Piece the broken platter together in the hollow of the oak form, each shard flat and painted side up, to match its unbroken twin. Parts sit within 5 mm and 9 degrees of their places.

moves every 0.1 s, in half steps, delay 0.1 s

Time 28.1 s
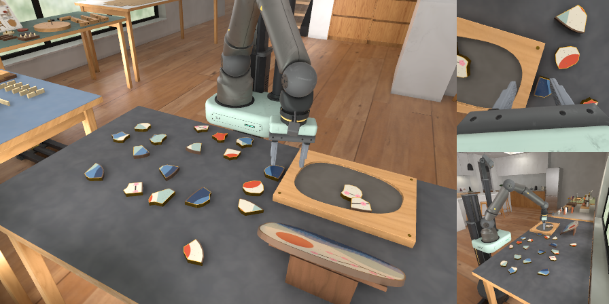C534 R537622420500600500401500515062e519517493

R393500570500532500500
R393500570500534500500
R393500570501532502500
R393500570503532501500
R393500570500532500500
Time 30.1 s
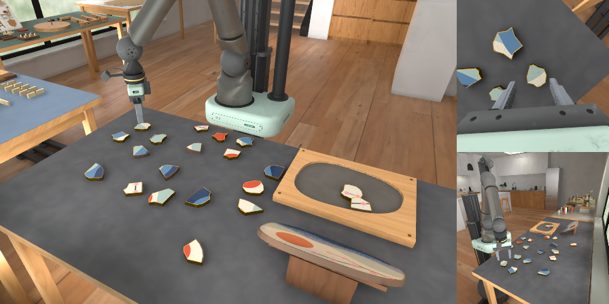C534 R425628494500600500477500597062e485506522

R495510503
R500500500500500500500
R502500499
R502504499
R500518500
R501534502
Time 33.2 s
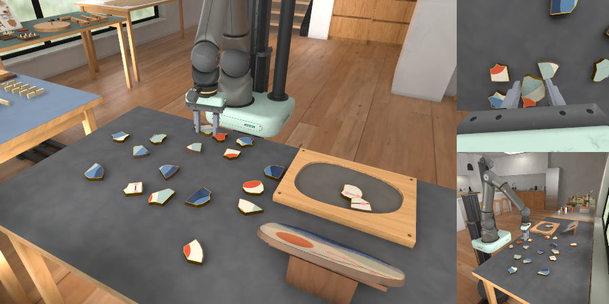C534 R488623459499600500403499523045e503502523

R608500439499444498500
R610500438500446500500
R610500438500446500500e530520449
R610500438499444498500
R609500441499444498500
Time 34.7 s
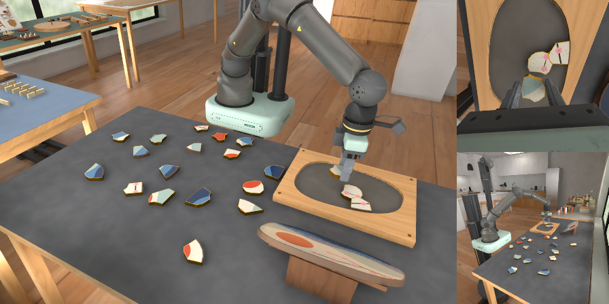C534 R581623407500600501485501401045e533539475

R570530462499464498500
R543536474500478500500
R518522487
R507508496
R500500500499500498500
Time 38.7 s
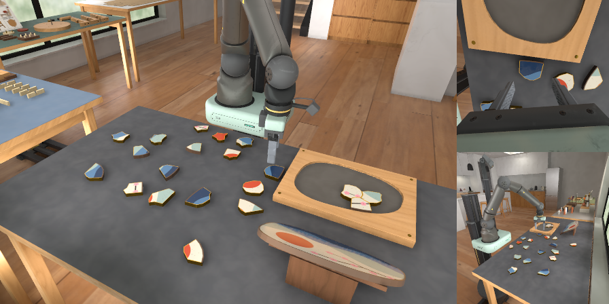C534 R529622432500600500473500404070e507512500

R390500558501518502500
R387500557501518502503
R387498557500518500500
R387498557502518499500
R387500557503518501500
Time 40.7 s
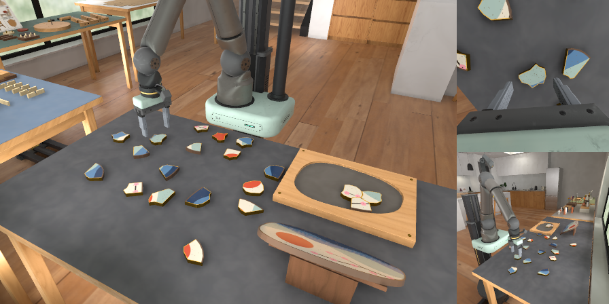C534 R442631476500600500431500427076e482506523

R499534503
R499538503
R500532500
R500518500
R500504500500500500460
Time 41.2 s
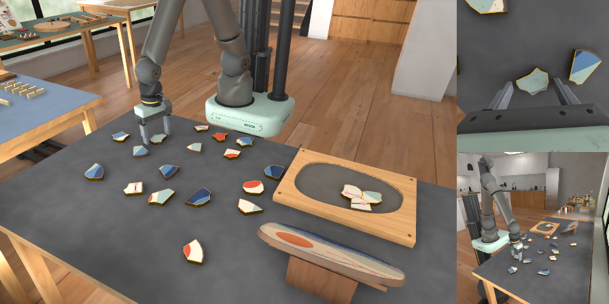C534 R442639477500600500431500427076e478508519

R500498500500500500460
R499500498500500500460
R500500500500500500490
R500498500500500500490
R500490500500500500490
R502480499
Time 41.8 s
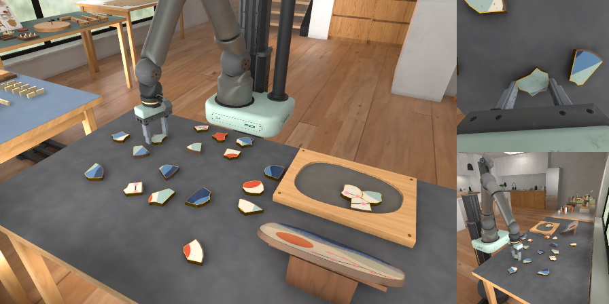C534 R442639477500600500431500427058e478509519

R508462498500502500500
R520448490500506500500
R549444477500514500500
R580450466500522500500
R601464457500526500500
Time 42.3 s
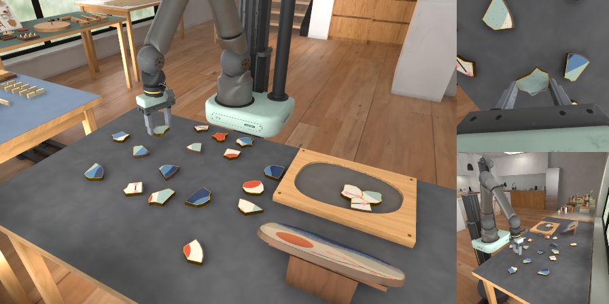C534 R447628474500600500427500431058e486505524

R609480452500528500500
R614492449500530500500
R615498451500530500500
R615500451499530498500
R613500450499532498500
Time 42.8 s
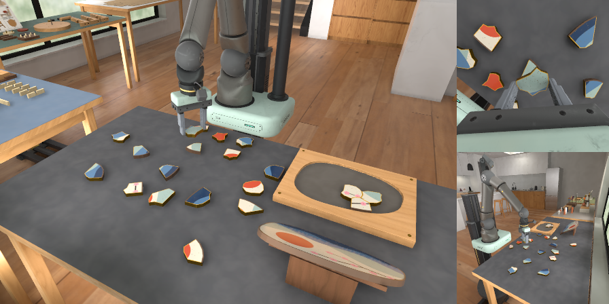C534 R477622461499600500412499453058e498502525

R614500449499532498500
R614500449499532498500
R615500451500530500500
R614500452500530500500
R614500449499532498500
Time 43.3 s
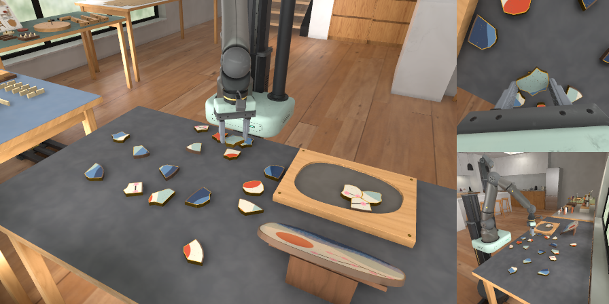C534 R512622446499600500401499483058e506505513

R614500449499532498500e544520452
R613500450500530500500
R614500452500530500500
R613500450499532498500
R614500449499532498500
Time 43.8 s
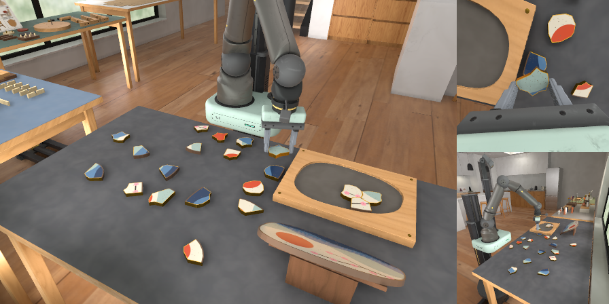C534 R540622434499600500400499510058e516510503

R614500449499530498500
R615502451499530498500
R615502451500530500500
R613506450500530500500
R607512453497528499500
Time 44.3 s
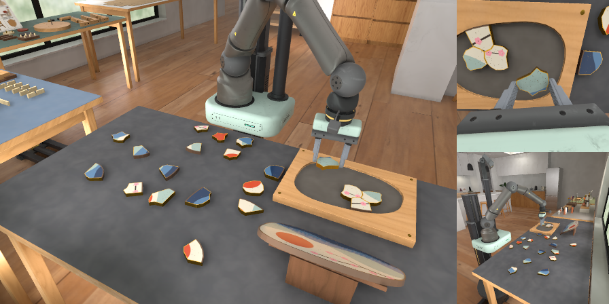C534 R572623420500600501408499538058e533522490

R596520458497526499500
R572530468500520500500
R544536480500512500500
R520522490
R505506497
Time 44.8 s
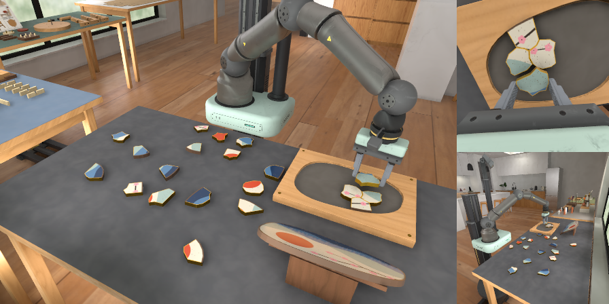C534 R595630410499600501418499557058e548540481

R500500500499500498500
hold
R498500501
hold
hold
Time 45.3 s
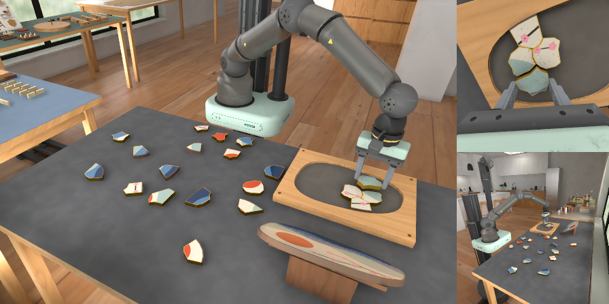C534 R595630410500600500418500557058e548539481

R500504500
R500510500
R500510500
R500508500
hold
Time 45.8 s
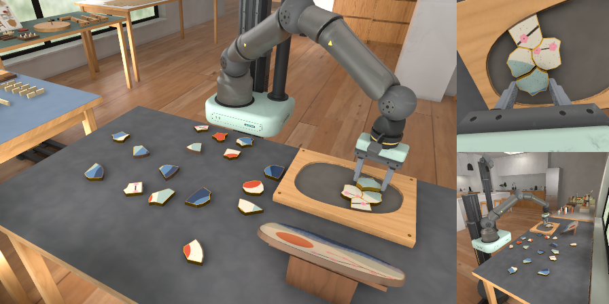C534 R595632410500600500418500557058e548540480

R499504498
R499510498
R499516498
hold
R500502500
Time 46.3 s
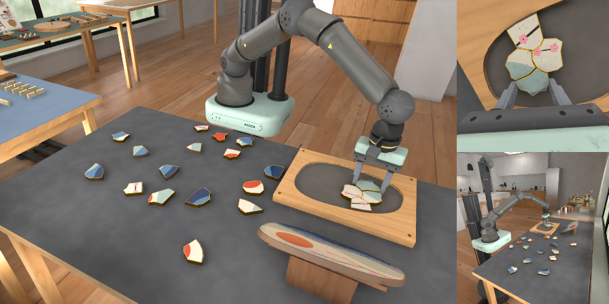C534 R595634410500600500418500557058e548541480

hold
hold
R500500500500500500510
R500500500500500500507
hold
hold
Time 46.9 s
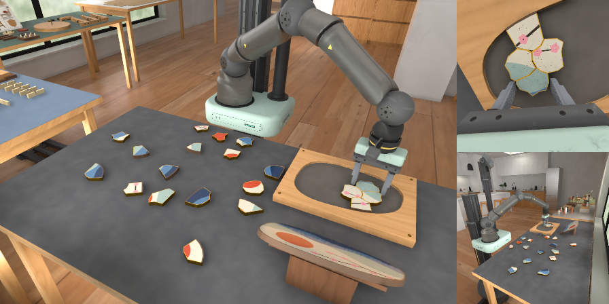C534 R594635410500600500418500557065e548541480

R500494500
R500484500
R494470506
R484458512500498500500
R461454528500494500500
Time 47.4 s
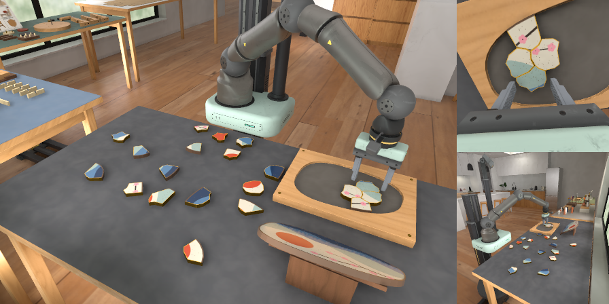C534 R594630411500600500418500557065e548539481

R434462549501492502500
R414472566500488500503
R407484573500488500500
R401492576501488502500
R401498576501486502500
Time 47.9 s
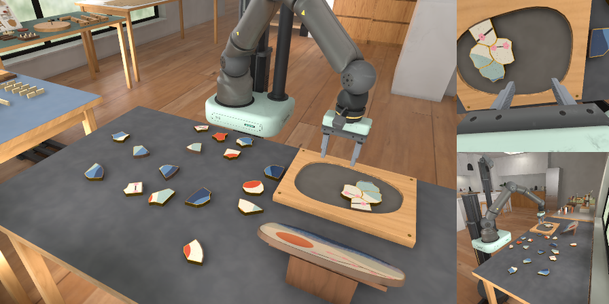C534 R573622426500600499413500549068e535521493

R400500578502486499500
R400500578502486499500
R401500576501488502504
R401500576501488502500
R400500575501486502500
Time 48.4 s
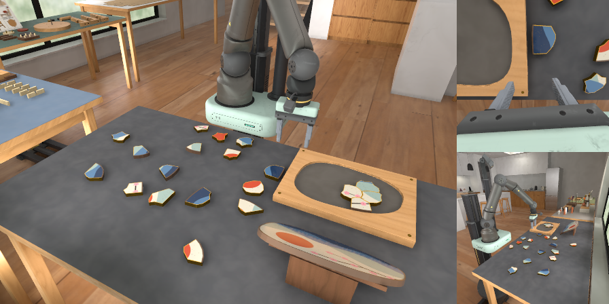C534 R546622448500600499407500537072e520507511

R400502575501486502500
R405510574501488502500
R410520571503488501500
R427530556502490499500
R452538536500494500500
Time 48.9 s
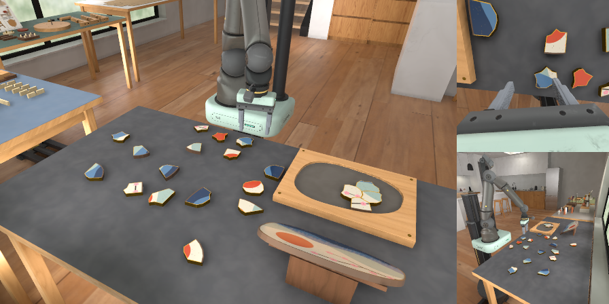C534 R520625467500600500403500526072e511501528

R476532519
R491516508
hold
hold
hold
R500518500500500500497
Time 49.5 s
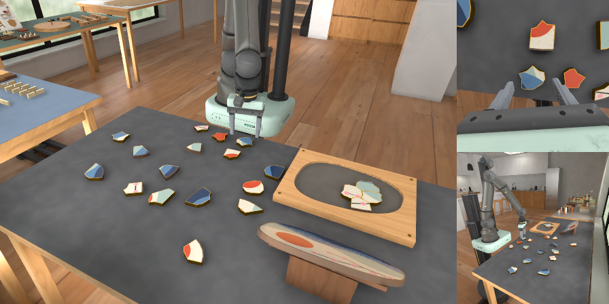C534 R515631471500600500403500524072e510501527

R500536500
R500540500
R500530500
R500516500
R500506500500498500460
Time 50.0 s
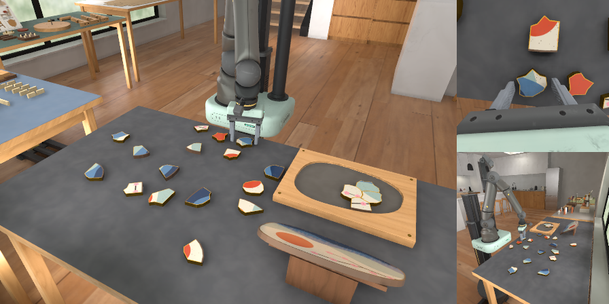C534 R515638471500600500403500524069e510503519

R500500500500498500460
R502500499500500500490
R502500499500502500490
R500498500500500500490
R500490500
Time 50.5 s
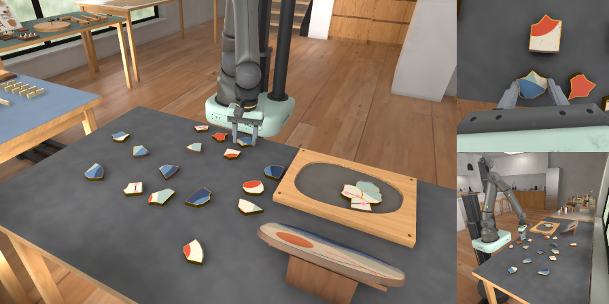C534 R515639471500600500403500524053e510503519

R502478499
R506462491500498500500
R515450479500496500500
R538448455500488500500
R561454430500480500500
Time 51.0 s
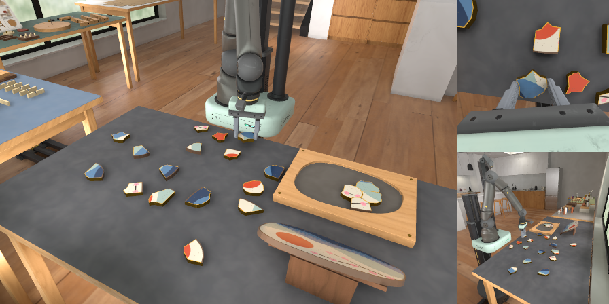C534 R517631469500600500402500522053e510501525

R576470416500476500500
R587484412500476500500
R591494412500474500500
R595500414500474500500
R598500419499474498500
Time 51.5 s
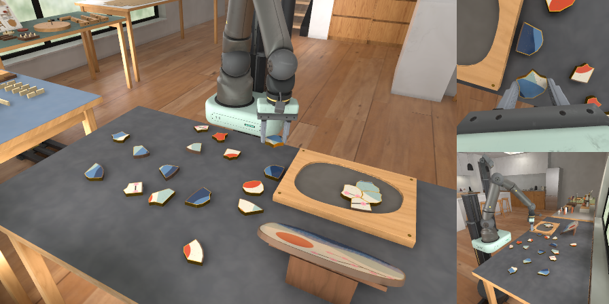C534 R538623447500600501400500500053e515506512

R601500424499474498500
R603502428497474499500
R606506431497474499500
R602510438500476500500
R595516444500478500500
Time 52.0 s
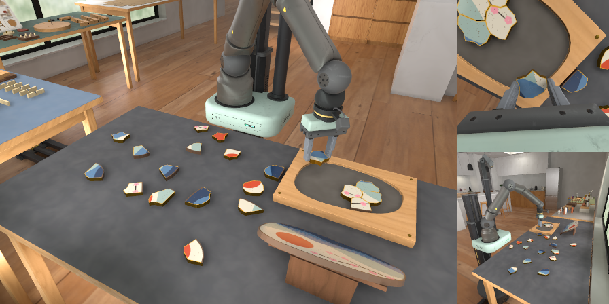C534 R566624427500600500403500476053e526518493

R572526461499482498500
R546532476499488498500
R522520489
R507506496
hold
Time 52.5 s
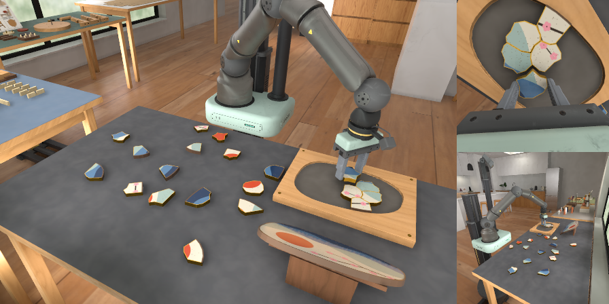C534 R583630417500600501407500462053e536531482

hold
hold
hold
R498500501
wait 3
R499504498
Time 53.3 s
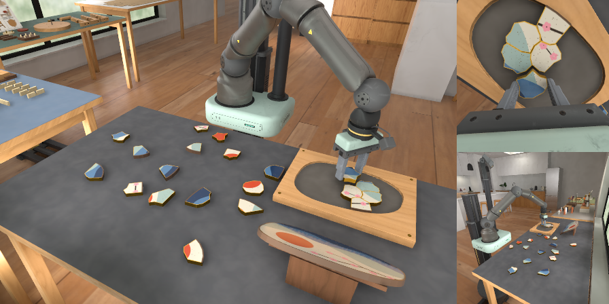C534 R583630417500600500407500462053e535530483

R501510497
R501512497
R502508499
R502504499
R503504498
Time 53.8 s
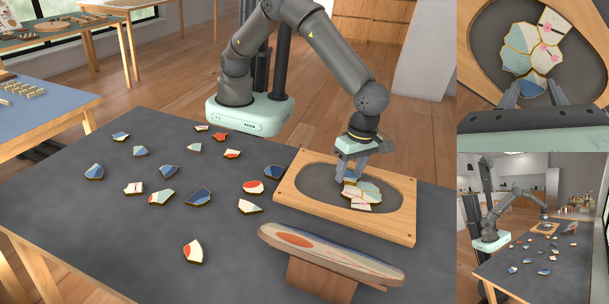C534 R583632417500600500407500462053e536532482

R502510499
R500516500
R500512500
hold
hold
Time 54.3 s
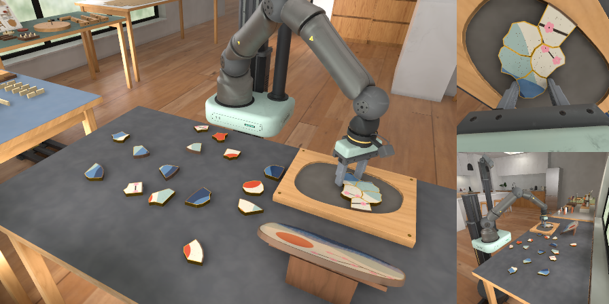C534 R583635417500600500407500462053e536533481

hold
hold
R502502499
hold
hold
R500502500500502500510
R500502500500502500508
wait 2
R500498500
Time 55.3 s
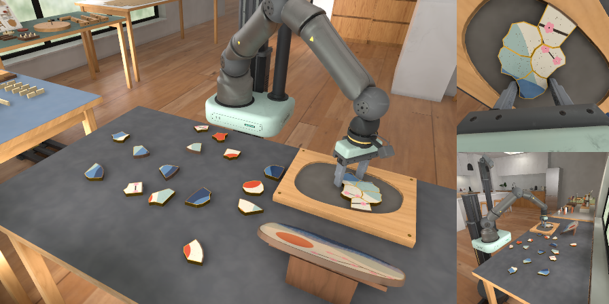C534 R583635417500600500407500463061e537533481

R500488500
R497476499
R481464500
R458460497500504500505
R422464496500508500500
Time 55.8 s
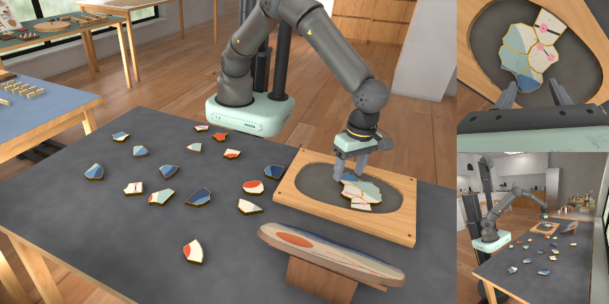C534 R580629416500600500407500464061e535531482

R393476493500510500509
R374486493500512500500
R372494494500514500505
R369500493500514500500
R369502493500512500500
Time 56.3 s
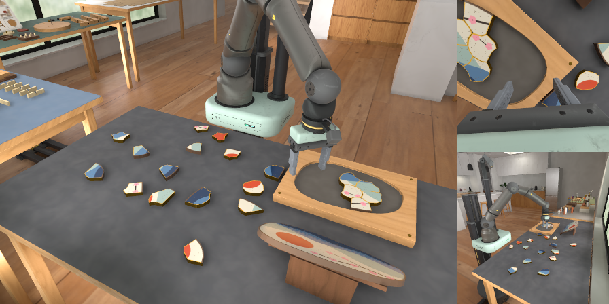C534 R546624414500600500403500475076e518521488

R374508493501512502500
R384516494501512502500
R412528495500508500500
R444532497500506500500
R474522499
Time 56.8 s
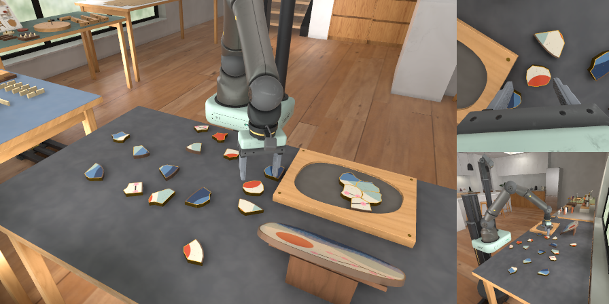C534 R520629413500600500401500484076e508520488

hold
hold
hold
R500518500500500500497
R501536502
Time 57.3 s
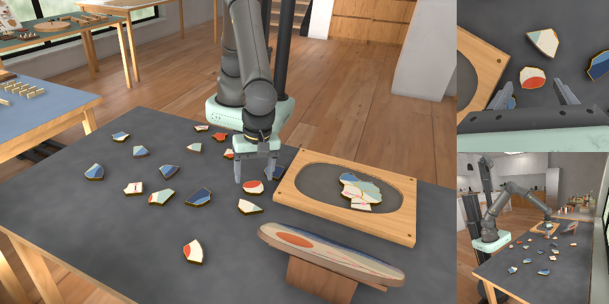C534 R518632413500600500401500485075e507522486

R501540502
R500528500
R500516500
R500506500500500500460
R500500500500500500460
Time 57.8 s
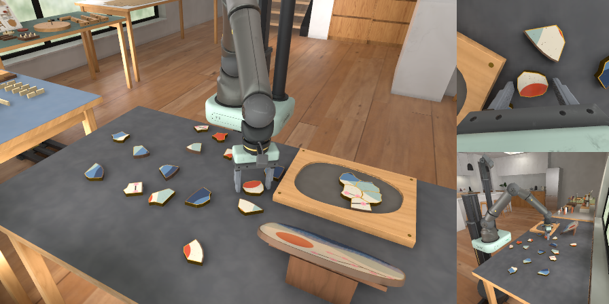C534 R518639413500600500401500485060e507524483

R500500500500500500490
R500500500500500500490
R500498500500500500490
R502490499
R503478501500498500500
R509464499500494500500
R522454498500486500500
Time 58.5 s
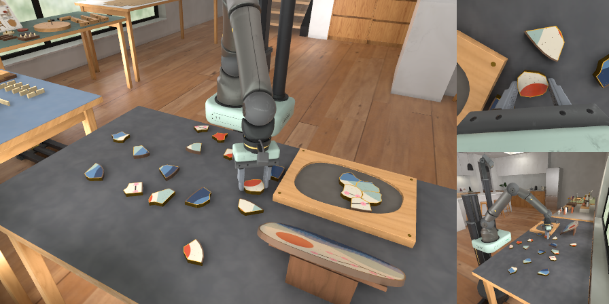C534 R518636413500600500401500484056e507523484

R552452497500466500500
R580460493500446500500
R601474492500434500500
R608486493500428500500
R611496493500426500500
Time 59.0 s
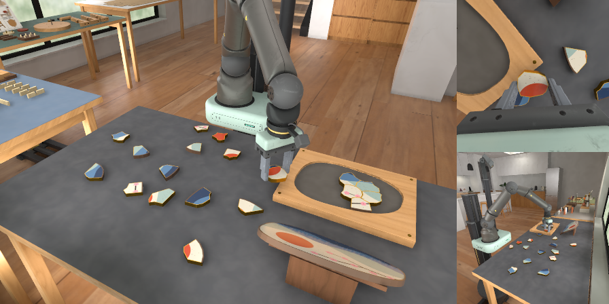C534 R535626412500600500414500449056e511522486

R610502492500428500500
R605508492500432500500
R596514493499438498500
R572520496499452498500
R547524497500468500500
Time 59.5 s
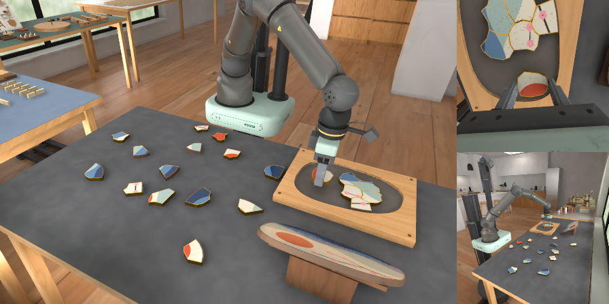C534 R564627410500600500464500407056e520530479

R522516498500486500500
R506506499
R500500500499500498500
R500500500
hold
